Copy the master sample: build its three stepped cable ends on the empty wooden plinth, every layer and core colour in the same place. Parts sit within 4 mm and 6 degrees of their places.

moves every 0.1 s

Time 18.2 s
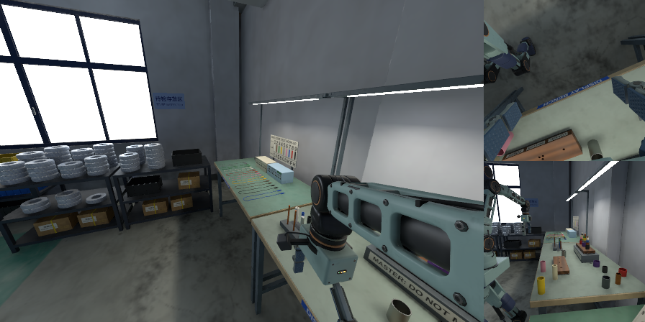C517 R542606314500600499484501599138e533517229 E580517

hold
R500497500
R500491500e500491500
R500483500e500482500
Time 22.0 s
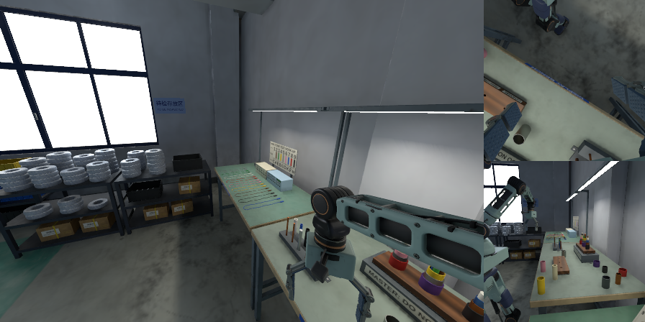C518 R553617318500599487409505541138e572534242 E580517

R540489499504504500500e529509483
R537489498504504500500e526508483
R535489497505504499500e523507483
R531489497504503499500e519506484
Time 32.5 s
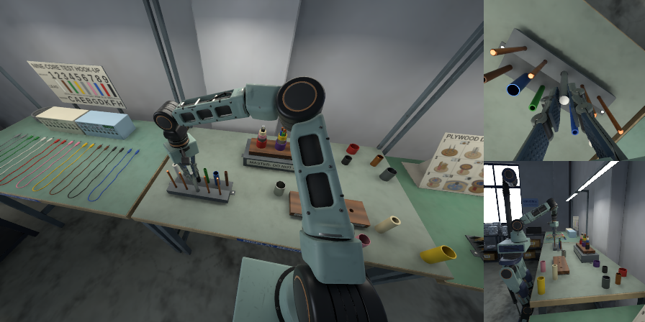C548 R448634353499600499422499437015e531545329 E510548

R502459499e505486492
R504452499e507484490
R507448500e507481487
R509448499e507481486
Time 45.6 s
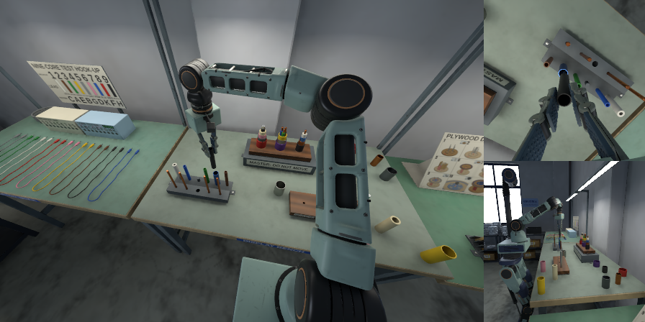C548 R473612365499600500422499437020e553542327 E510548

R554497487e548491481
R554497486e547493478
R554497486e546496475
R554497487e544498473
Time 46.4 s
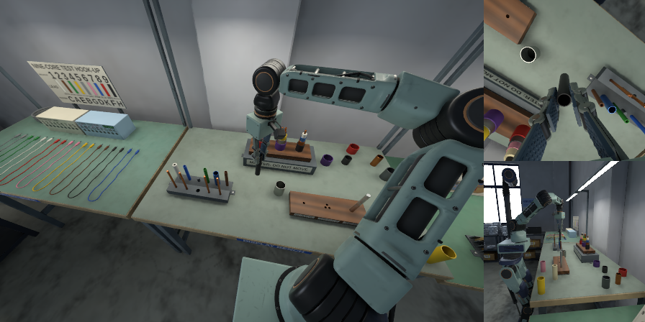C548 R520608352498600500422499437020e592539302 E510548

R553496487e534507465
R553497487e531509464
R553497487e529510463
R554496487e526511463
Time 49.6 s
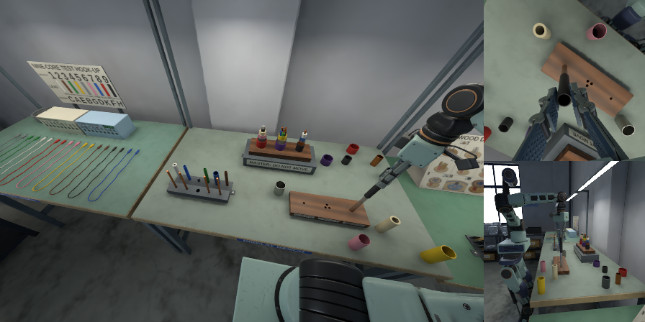C548 R619611327499600500422499437020e618552240 E510548

R500513500
R499526500
R500532500
R500531500e506515498
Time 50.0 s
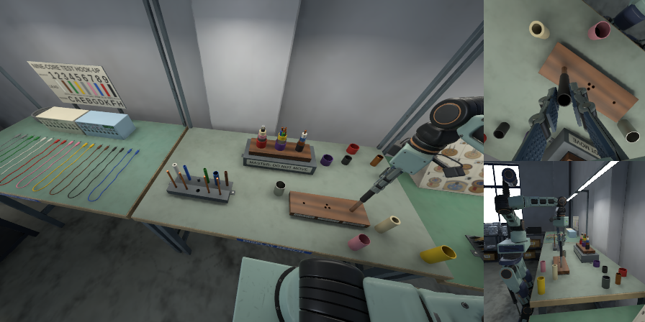C548 R619620327499600500422499437020e619555239 E510548

R500531500e507518498
R500531500
R500531500
R499529500
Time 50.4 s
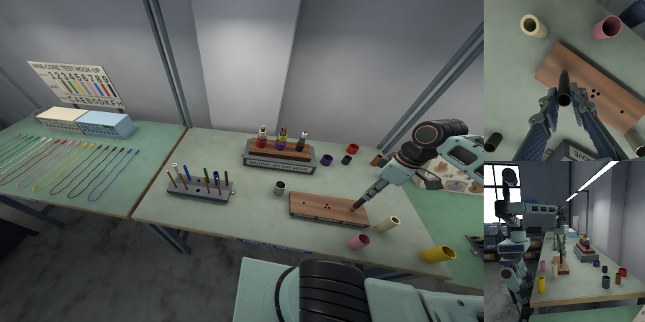C548 R619634327498600500422499437020e622561239 E510548

R500522500e504512499
R500514499500500500514
R500507500
R500502500
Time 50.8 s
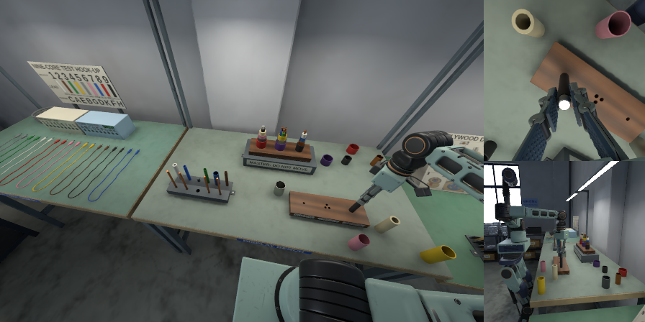C548 R618641327498600500422499437020e623565240 E510548

R500502500
hold
hold
hold
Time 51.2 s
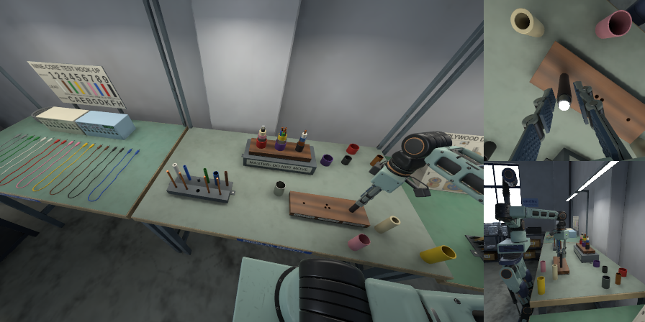C548 R618641327498600500422499437034e623565239 E510548

hold
hold
R500486501
R501472500500500500526
R504463497e495487496
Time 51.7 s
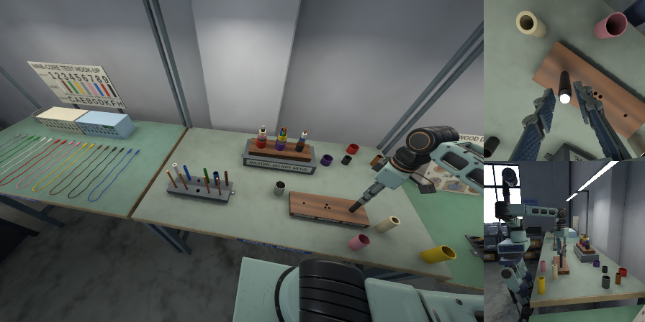C548 R619635327499600500422499437035e622561239 E510548

R511462492
R525477482
R538495473e497504476
R541513471e500515476
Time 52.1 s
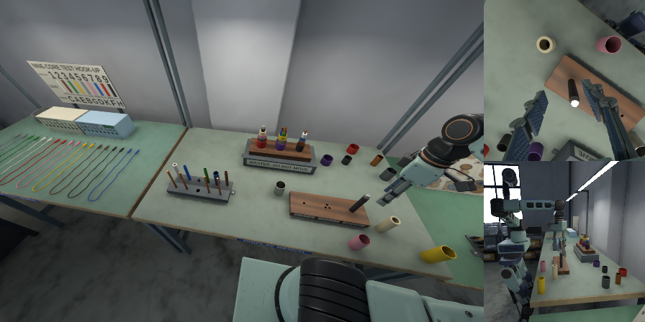C548 R629625319498600501422499437060e620559232 E510548

R538524474e501518479
R530525479e501516484
R523519484
R513510491
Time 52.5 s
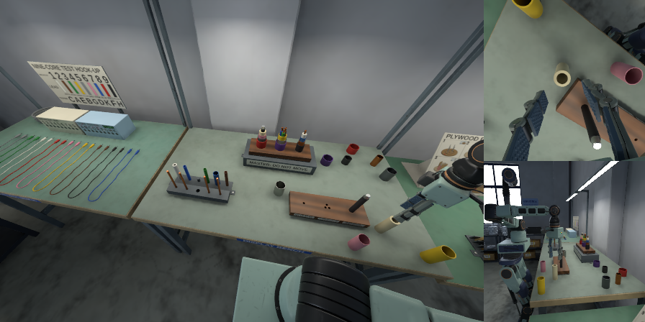C548 R642634310498600501422499437060e620566225 E510548

hold
hold
hold
R499511500
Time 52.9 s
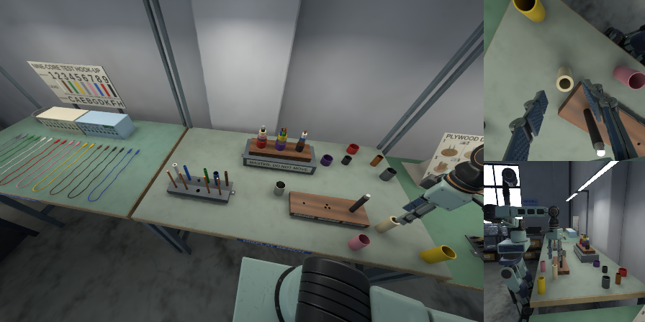C548 R643635309498600501422499437060e620566224 E510548

R499522500500499500500
R499526500e503514498
R500526500e503515499
R500523500e502512498
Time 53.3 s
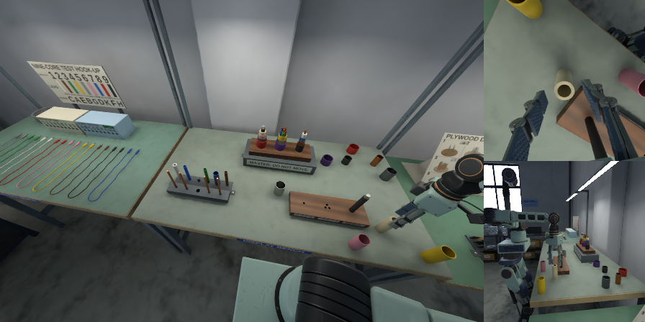C548 R643646309498600500423499437060e621571224 E510548

R500517500e502510500
R499513500e501506499
R500511500e501504501
Re500502499
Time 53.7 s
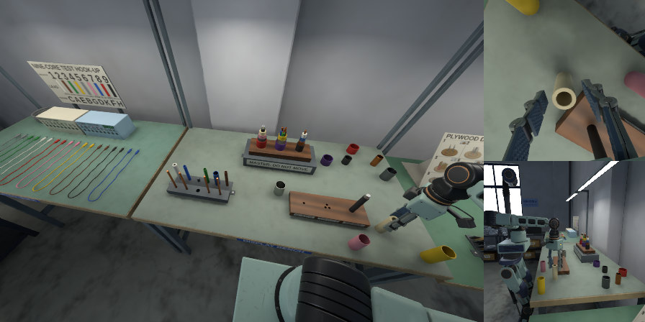C548 R643652309498600500423499437060e622574224 E510548

R500502500
hold
hold
R500500500500500500464
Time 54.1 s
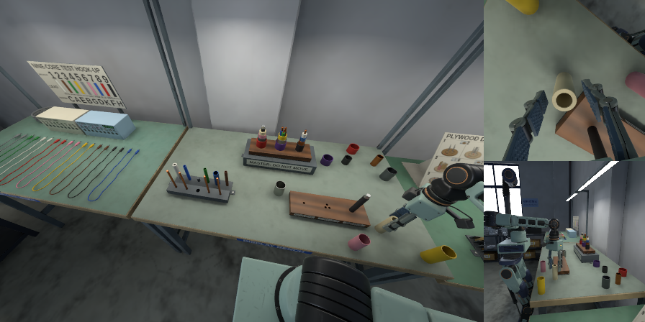C548 R643652309498600501423499437060e622575224 E510548

hold
hold
hold
hold
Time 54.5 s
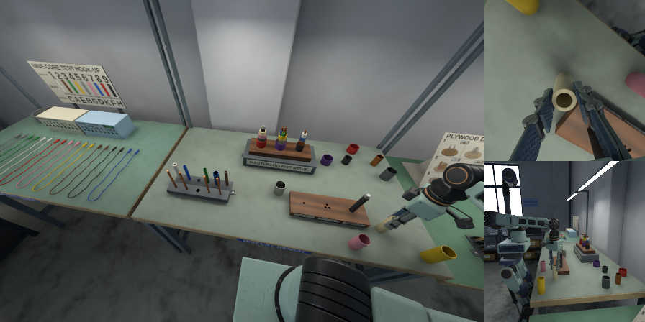C548 R643652309498600501423499437033e622575224 E510548

hold
R500497500
R499485501
R497471503e498487502
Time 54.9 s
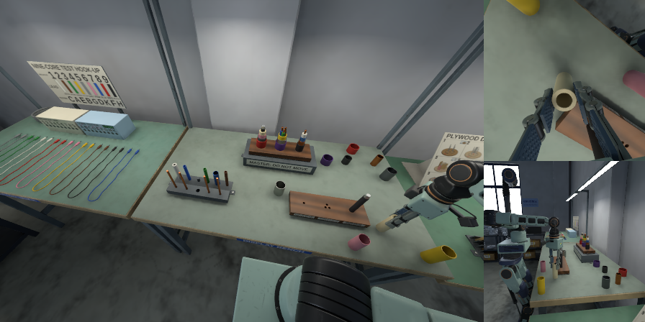C548 R642648309499600501423499437033e622573224 E510548

R493459506e497481504
R489452508e496476507
R486448510e495473509
R484448512e495474511
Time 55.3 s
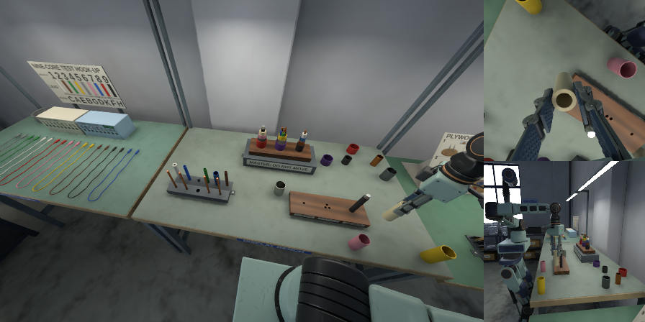C548 R638630312499600501423500437033e620563226 E510548

R483450512e494474513
R481453513e493474514
R474462518e495479518
R467474524e497483522
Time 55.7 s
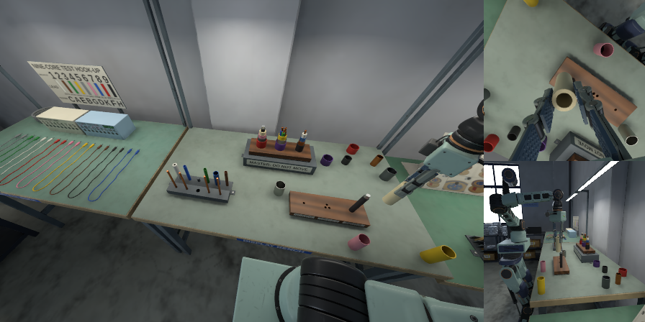C548 R628608320499600501423499437033e617553233 E510548

R468486524e498488521
R474494519
R486498509
hold
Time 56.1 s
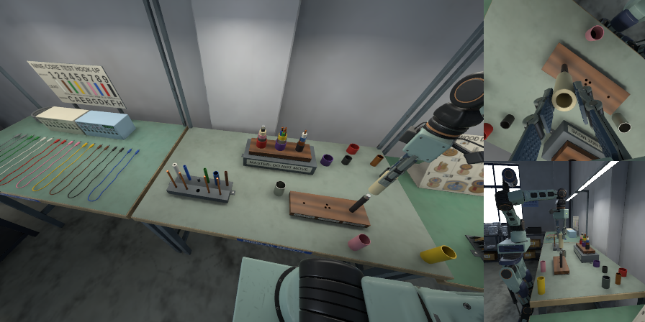C548 R619606327499600500423499437033e617548240 E510548

R500500500
hold
R500502501
R500512500
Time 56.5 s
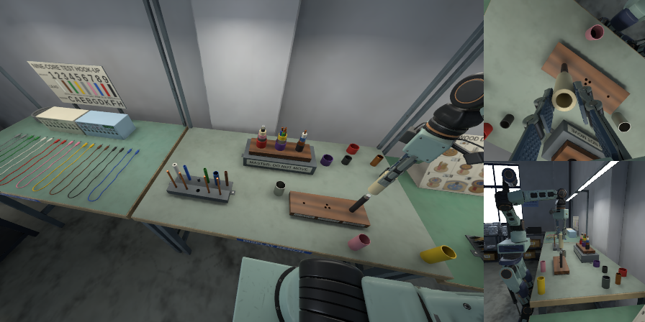C548 R619606327498600500423499437033e617549240 E510548

R500522500
R500522500
R500517500e505510498
R500514499
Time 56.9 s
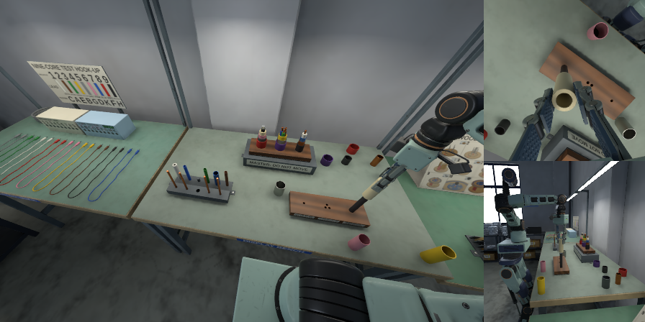C548 R619616327498600500423499437033e619552240 E510548

R500513500
R500515500
R500520500
R500526500
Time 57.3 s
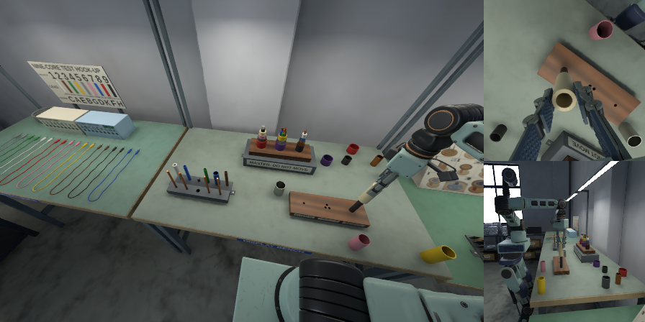C548 R619622327498600500423499437033e620555239 E510548

R500529500e506516499
R500530500
R500530500
R500529500
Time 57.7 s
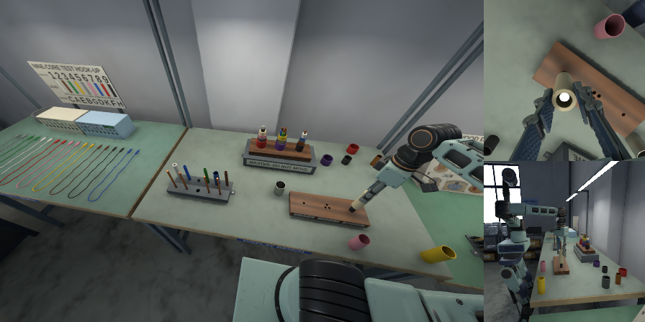C548 R618637327498600500423499437033e622561239 E510548

R500527500e504513500
R500520500e504513499
R499513499500500500514
R500507499
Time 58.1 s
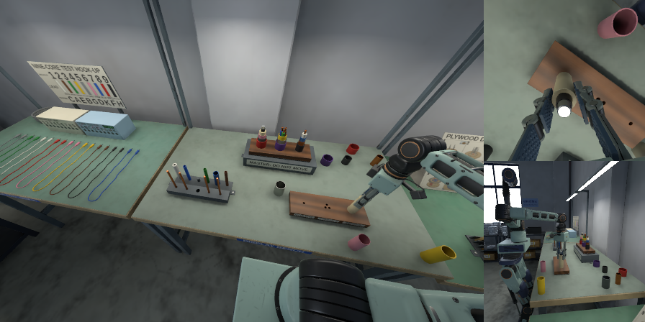C548 R618645327498600500423499437038e624566240 E510548

hold
hold
hold
hold
R500488500
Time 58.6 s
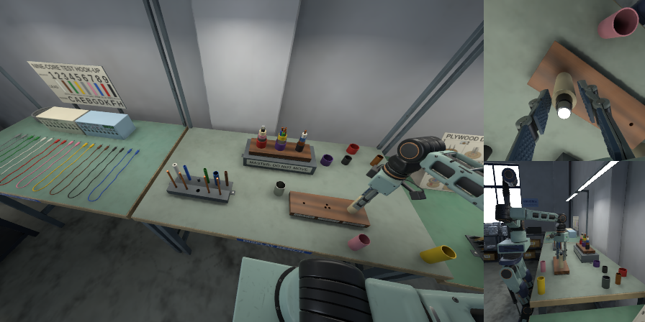C548 R618645327498600500423499437047e624566240 E510548

R500476500
R500469500e495485499
R499466499500500500518e495486498
R498465492e493485492
